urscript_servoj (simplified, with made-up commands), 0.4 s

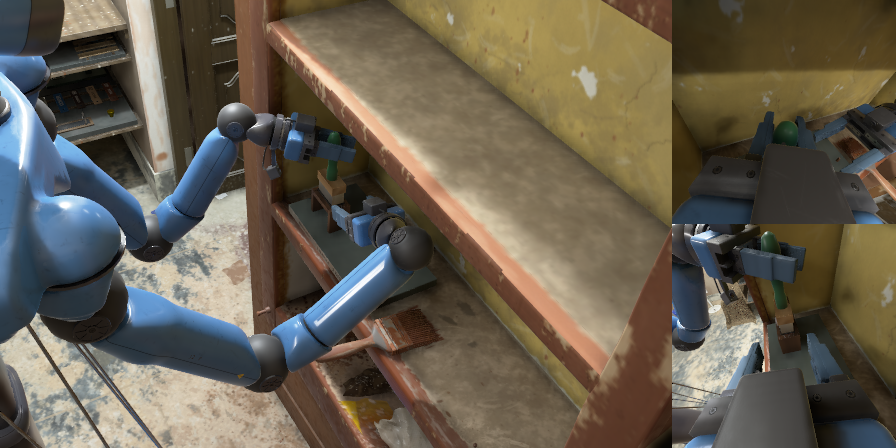R joints 3 36 93 72 -103 -53, 605 -36 1306, 6 92 -38, 100 -6 0, 64. L joints -7 23 125 24 -73 -13, 641 61 1372, 84 -49 -22, -50 -86 0, 29. Torso joints 827. Base. Camera 54 -920 2235, 37 63 -68, 88 -47 4
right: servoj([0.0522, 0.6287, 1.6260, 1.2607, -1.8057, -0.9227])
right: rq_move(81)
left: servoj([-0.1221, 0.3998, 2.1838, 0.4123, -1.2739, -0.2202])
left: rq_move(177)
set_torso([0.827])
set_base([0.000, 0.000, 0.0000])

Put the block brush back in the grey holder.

right: servoj([0.0516, 0.6302, 1.6214, 1.2597, -1.8047, -0.9246])
left: servoj([-0.1203, 0.3931, 2.1788, 0.4155, -1.2658, -0.2249])
left: rq_move(254)
set_base([0.000, 0.000, -0.0001])
